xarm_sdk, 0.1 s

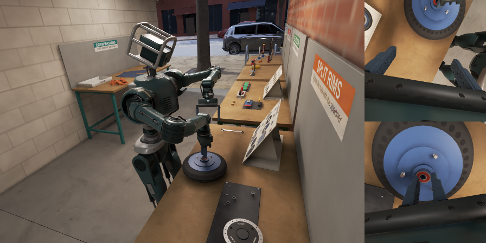R 338 -103 103, -2 1 -100, -53 85 2, 23. L 315 77 229, 9 -37 -92, -97 -22 0, 110. Base. Camera 630 -1032 749, -36 83 -41, 93 37 -8
right.set_servo_cartesian([337.8, -103.3, 103.0, 179.1, -0.5, -147.8])
right.set_gripper_position(179)
left.set_servo_cartesian([314.9, 76.6, 229.4, 180.0, -22.4, -77.1])
left.set_gripper_position(849)
base.move(0.0, 0.0, 0.0)

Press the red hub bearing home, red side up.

right.set_servo_cartesian([338.0, -104.3, 105.3, 179.2, -0.5, -165.5])
right.set_gripper_position(353)
left.set_servo_cartesian([314.8, 76.7, 228.8, 180.0, -22.4, -77.1])
base.move(0.2, 0.2, 0.0)
